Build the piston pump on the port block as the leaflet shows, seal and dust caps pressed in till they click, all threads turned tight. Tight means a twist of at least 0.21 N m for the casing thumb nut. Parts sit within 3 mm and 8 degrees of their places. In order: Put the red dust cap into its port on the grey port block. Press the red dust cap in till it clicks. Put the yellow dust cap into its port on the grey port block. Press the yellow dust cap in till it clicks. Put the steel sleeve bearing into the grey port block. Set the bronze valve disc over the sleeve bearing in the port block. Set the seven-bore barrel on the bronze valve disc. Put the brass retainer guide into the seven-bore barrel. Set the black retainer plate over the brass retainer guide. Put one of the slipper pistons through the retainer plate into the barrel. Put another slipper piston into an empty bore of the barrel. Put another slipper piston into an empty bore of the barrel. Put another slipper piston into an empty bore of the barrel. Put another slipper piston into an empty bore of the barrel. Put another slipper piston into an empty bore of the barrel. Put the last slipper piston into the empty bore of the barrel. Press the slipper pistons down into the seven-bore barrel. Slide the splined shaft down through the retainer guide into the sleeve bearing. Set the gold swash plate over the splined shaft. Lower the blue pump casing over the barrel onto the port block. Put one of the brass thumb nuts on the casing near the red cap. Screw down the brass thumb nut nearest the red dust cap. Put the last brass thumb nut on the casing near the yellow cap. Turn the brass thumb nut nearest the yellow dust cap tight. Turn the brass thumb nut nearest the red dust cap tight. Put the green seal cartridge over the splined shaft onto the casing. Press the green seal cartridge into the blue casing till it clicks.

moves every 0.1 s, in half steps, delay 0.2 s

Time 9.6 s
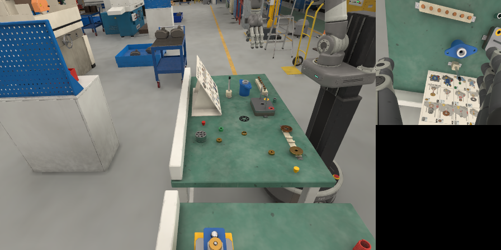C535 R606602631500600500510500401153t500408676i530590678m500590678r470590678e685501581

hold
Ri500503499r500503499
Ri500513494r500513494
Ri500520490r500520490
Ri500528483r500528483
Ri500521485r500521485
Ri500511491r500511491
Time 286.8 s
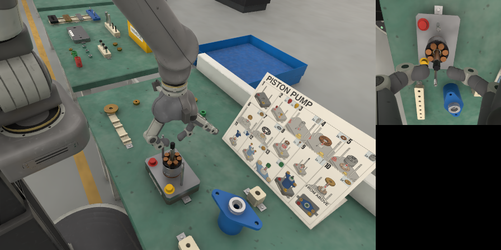C542 R499623368501600500586499552027t500474658i530622660m500524660r470624658e437479348

Rt500451520m500551519
Rt500446511m500556509
Rt500460502
Rt500477497m500518497
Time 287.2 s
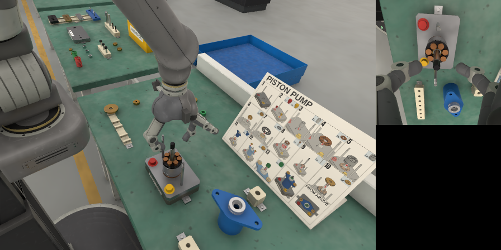C542 R499623368501600500586499552077t500451675i530622659m500552678r470624658e437479348

Rt500488497
hold
R498502503t500502499i500503497m500496500
R489506521t500511500m500488500
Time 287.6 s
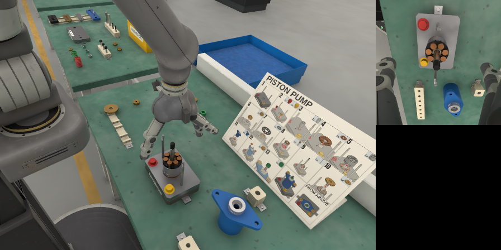C542 R499623368501600500586499552153t500410677i530622659m500590678r470624658e437479348

R478510545t500511500
R467514569t500510499i500503497m500490499
R459518583t500508499m500490499
R454522589t500507499m500489499e521504519
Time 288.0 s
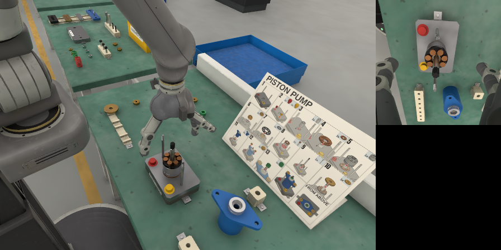C542 R496624373501600500586499552139t500417677i530621660m500579679r470624658e437479349

R456522591t500506500m500488500
R457522589t500507500m500487500
R456522591t500508500m500487500
R456522591t500508500m500488500
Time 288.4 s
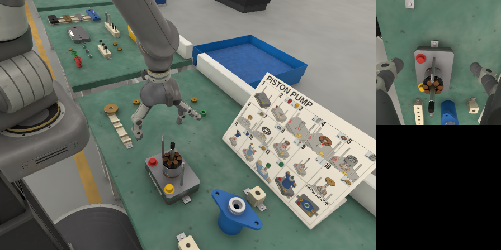C542 R487628392501600500586499552118t500426676i530621660m500567678r470624658e441479355

R456522591t500509499m500488500
R456522591t500509500m500495501
R456522591t500509500m500495500e541522550
R457522589t500510500m500497500
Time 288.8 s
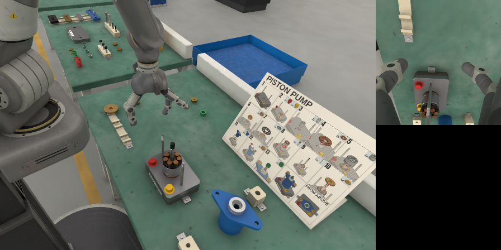C542 R477633412501600500586499552094t500434676i530621660m500551678r470624658e449482364

R455522588t500510500m500497500r500501499
R457522589t500510500
R456524591t500499500m500496500
R456526591t500504500i500502499m500489499r500499501
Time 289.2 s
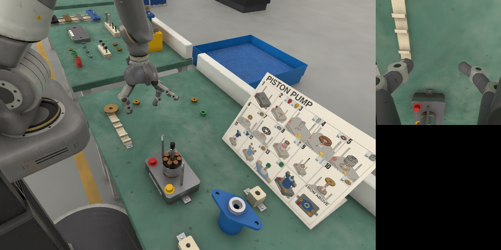C542 R467638431501600500586499552079t500445676i530621660m500547678r470624658e457487377

R455526588t500501500i500504496m500498500r500501499
R456526586500500500500t500509499i500502498m500493499r500499500e514538571
R459526583t500503500i500503497m500506500r500502498e512542570
R468528568502500501500t500502500r500504496e504534560
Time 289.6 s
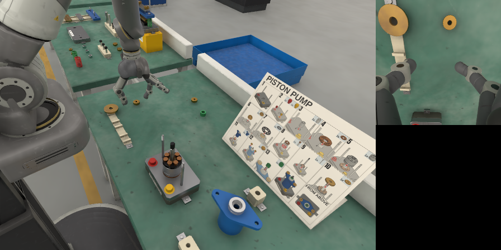C542 R457644451501600500586500552068t500449676i530622659m500540678r470623659e460494395

R477524547r500503497
R488512523r500505496
Rr500503497
hold
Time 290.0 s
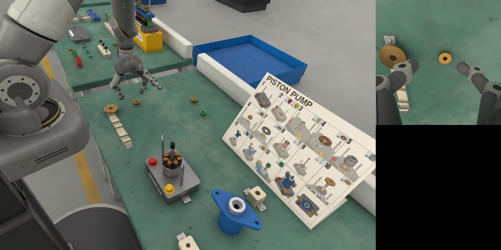C542 R450650466500600499586500551069t500452676i530625657m500545678r470621660e462502408

R500500500r500504496
Rr500503497 B499500500
B490500500
B476500500
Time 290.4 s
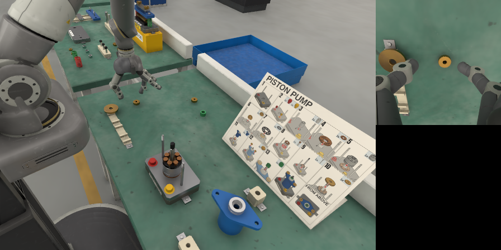C542 R449650467500600500586500552070t500452676i530625657m500545678r470621661e461502409

Rr500503497 B461500500
B454500499
Rr500503497 B455500499
Rr500503497 B464500499
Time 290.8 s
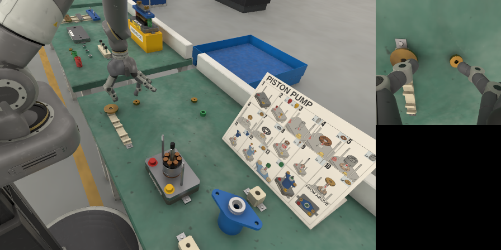C542 R442650461500600499586500552070t500452676i530625657m500545678r470619662e454502403

Rr500503497 B479500500
Rr500503497
hold
Rr500505496
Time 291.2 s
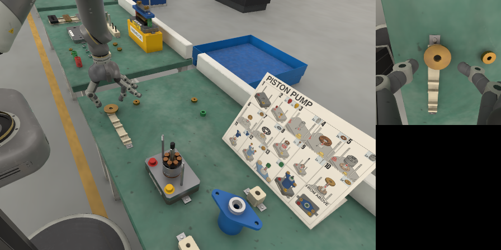C542 R430650450501600500586499551070t500452676i530625657m500545678r470617664e442502393

hold
Rr500505496
Rr500505496
Rr500504496
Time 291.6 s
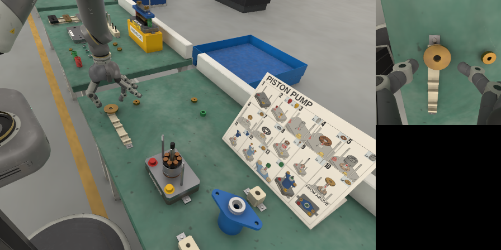C542 R430650451500600500586500551070t500452676i530625657m500545678r470619662e442502393

hold
Rr500504496
hold
R500492500
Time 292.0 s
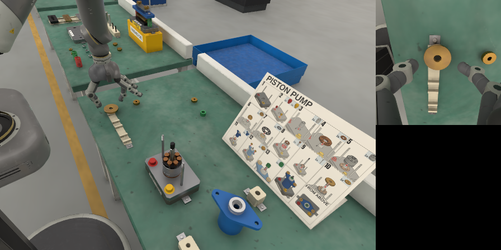C542 R430650451500600500586500552070t500452676i530625657m500545678r470621660e442502393

R498476499
R498482499
R501510498
R503524499
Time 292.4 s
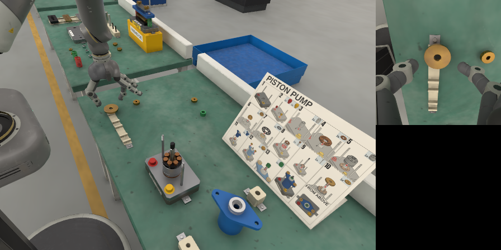C542 R430648451500600500586500552070t500452676i530625657m500545678r470621660e441501391

hold
hold
hold
hold
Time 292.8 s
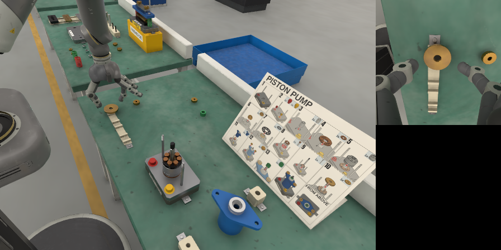C542 R430650451500600500586500551070t500452676i530625657m500545678r470621660e442502393

R499522502
R498542499
R498546499r500505496
R500536500502498501500
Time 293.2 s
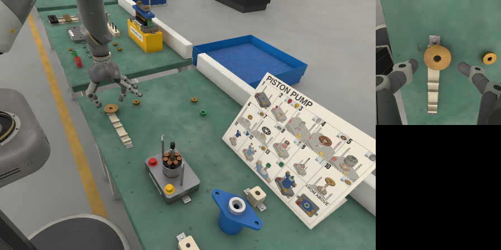C542 R430652451500600500586500551070t500452676i530625657m500545678r470621660e442503394

R501518498r500503497
R501504498
hold
hold
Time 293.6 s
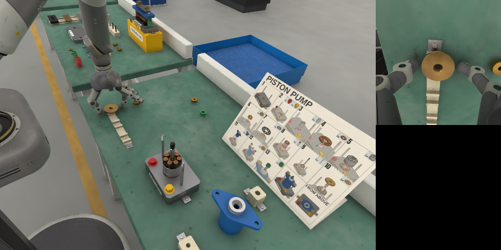C542 R430660451500600500585500552070t500452676i530625657m500545678r470625657e443508399

R500500500t500504500m500496500
Rt500505500m500495500
Rt500505500
Rt500505500m500495500
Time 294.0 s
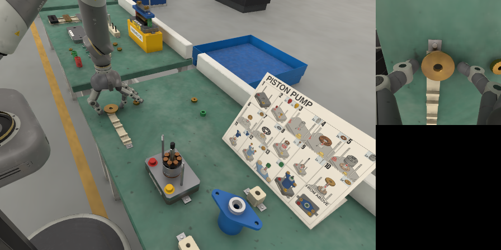C542 R430660451500600500585500552067t500454676i530625657m500544678r470625656e443507399

Rt500505500m500495500
Rt500505500
Rt500501500m500500501
Rt500507499i500497503m500489498r500497503
Rt500514497i500493506m500477494r500493506
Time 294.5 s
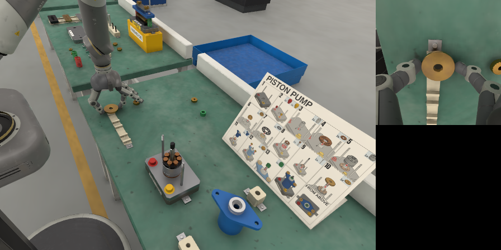C542 R430660451500600500585500552057t500459676i530625657m500539678r470625656e443507399

Rt500520495i500493506m500469491r500493506
R500498500i500492506m500471491r500492506
R500488500t500521495i500492506m500470491r500492506
R501474498i500492506r500492506
